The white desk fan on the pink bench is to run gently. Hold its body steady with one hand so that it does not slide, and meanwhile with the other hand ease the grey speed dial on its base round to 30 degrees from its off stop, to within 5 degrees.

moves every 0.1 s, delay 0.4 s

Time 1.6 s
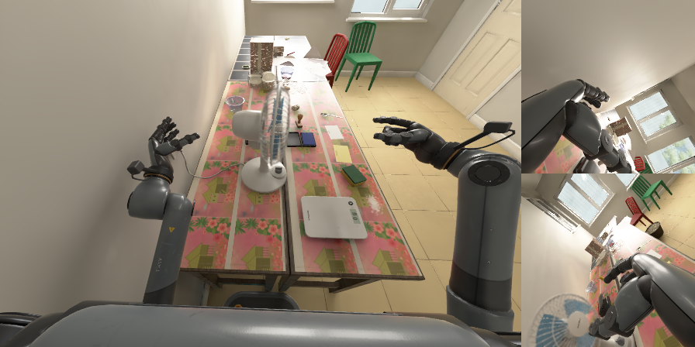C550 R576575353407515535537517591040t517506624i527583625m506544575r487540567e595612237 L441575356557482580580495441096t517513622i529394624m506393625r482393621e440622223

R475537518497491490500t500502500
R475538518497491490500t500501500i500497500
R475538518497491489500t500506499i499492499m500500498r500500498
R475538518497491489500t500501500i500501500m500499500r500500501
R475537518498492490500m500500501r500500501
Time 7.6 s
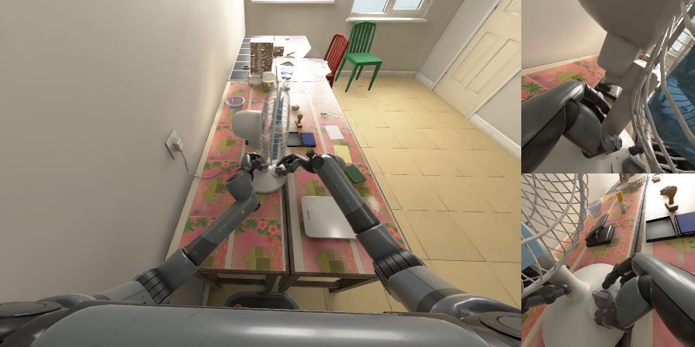C550 R520644377420558487498518598020t517521624i526572625m506544575r487540567e579611271 L500632381569550553561500421028t517479624i525435625m506434624r486438621e434620260

Rt500501500
Rt500506499i499492498m500500499r500500499
Rt501513496i499484495m500500497r500500497
Rt502519494i498479493
Rm500500497r500500497
R500500499500503500500t502518495m500500497r500500497
R500500499500507500500m500500497r500500497
R500501498500510500500t503518495m500500497r500500497
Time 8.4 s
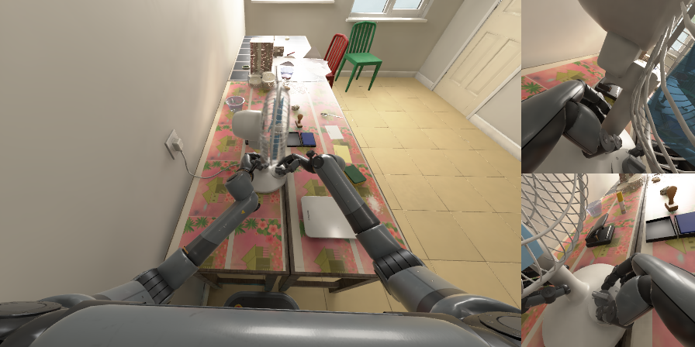C550 R520644377420558487498518598012t516527623i525567625m506544573r487540565e579611271 L500632381569550553561500421028t517479624i525436625m506435624r486439621e435620260

R500501497500513500500m500500497r500500497
R500501497500515500500
R500501497500516500500m500500497r500501497
R500501497500516500500
R499501497500516500500e481510482
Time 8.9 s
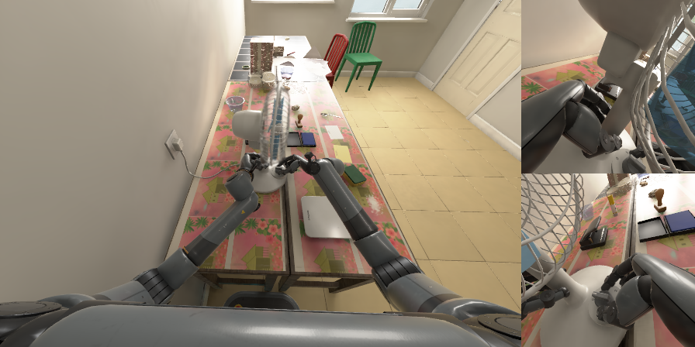C550 R520644377419558497509518598011t516527623i525566625m506544568r487540560e578613267 L500632381569550553561500421028t517479624i525436625m506435624r486439621e435620260

R500501497500515500500m500501498r500501499e488507485
R500501497500512500500e492504488
R500501498500509500500e494503492
R500501499500507499500e496502495
hold
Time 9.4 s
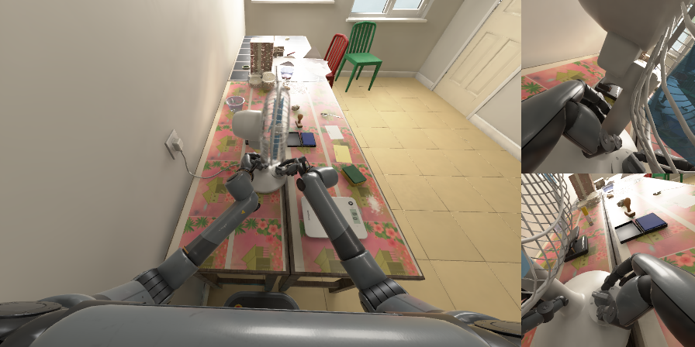C550 R520644377421558521538519591011t516527623i525566625m506544565r487541557e569620257 L500632381569550553561500421028t517479624i525436625m506435624r486439621e435620260

R500501499500501500500
hold
hold
R501500500t503514496i499485495r500501500 Lt502483497i499508498m500504499
Rt501505499i500495499r500501500e507498501 L499500500t500494499i500503499m500501499r500501500
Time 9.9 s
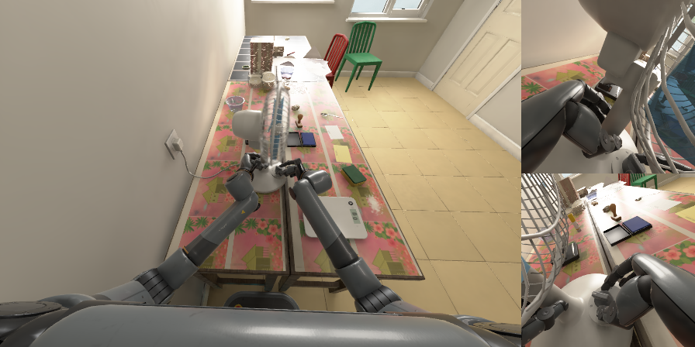C550 R520644376425558531549518585012t516527623i525566625m506545564r487542557e566621253 L500632380569550553561500421028t517479624i525436625m506435624r486439621e435620260

R500499500t500499500i500501500r500499500 L499500499t500501500i500499500m500499500r500499500
Rt500499500i500501500r500499500 L499499499500499500500t500501500i500499500m500499500r500498500
R500498500t500499500i500502500 Lt500502500i500498500m500498500r500497500
Rt500498500i500502500 L499499499t500502500i500498500m500497500r500497500
R500497500t500494500i500505500m500500502r500500502 L498499498500499500500t500504500i501493500m500493500r499493500e497500500
R501495499t500488500i501511500m500499505r500499505 L497498497500498500500t500508499i501487499m500489500r499485500e494499500
R507491496t500485500i501515500m500498507r500498506 L493493493500494500500t500511499i502484499m500485500r498480500e494500497
